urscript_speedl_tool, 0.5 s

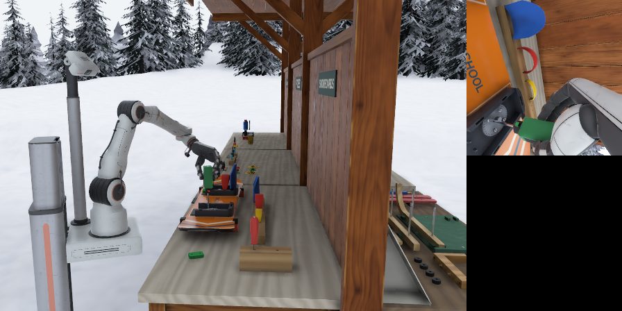R -120 455 2026, 2 69 -72, 100 2 5, 36, tips 16 33 177, 29 89 176, 6 92 176, -18 93 173, -40 92 155. Base. Camera 677, 0 17 99, 100 0 0

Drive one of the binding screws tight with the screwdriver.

speedl(in_tool([-0.006, -0.001, -0.012, -0.04, -0.02, -0.05]), a=5)
rq_move(216)
set_thumb([0.005, 0.000, -0.001])
set_index([0.000, 0.006, 0.004])
set_middle([0.001, 0.003, 0.003])
set_ring([0.000, 0.000, 0.000])
set_little([0.000, 0.000, 0.000])
set_base([0.000, 0.000, 0.000])
